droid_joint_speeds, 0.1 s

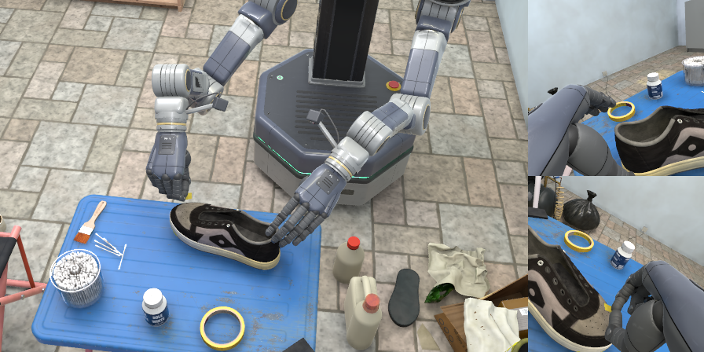R joints 36 66 -22 72 37 -84 5, 657 -355 545, 21 17 -96, 97 -11 19, 0, tips 17 38 106, 19 50 108, 6 44 67, -10 41 60, -21 40 54. L joints -17 73 -14 46 30 -54 13, 708 -151 567, 18 -54 -82, -88 28 -38, 96, tips 15 12 123, 21 -104 125, 4 -106 126, -12 -107 122, -28 -104 102. Torso joints 23. Camera 1400 -169 1518, -64 -2 -77, -7 100 3

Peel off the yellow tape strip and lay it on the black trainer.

[-0.01, -0.01, 0.00, -0.01, -0.01, 0.02, 0.00, 1.00, 0.000, 0.000, 0.000, 0.000, 0.000, 0.000, 0.000, 0.000, 0.000, 0.001, -0.001, 0.011, 0.000, 0.000, 0.000, 0.00, 0.00, 0.00, 0.00, 0.00, 0.00, 0.00, 0.00, 0.000, 0.000, 0.000, 0.000, 0.000, 0.000, 0.000, 0.000, 0.000, 0.000, 0.000, 0.000, 0.000, 0.000, 0.000, 0.000]
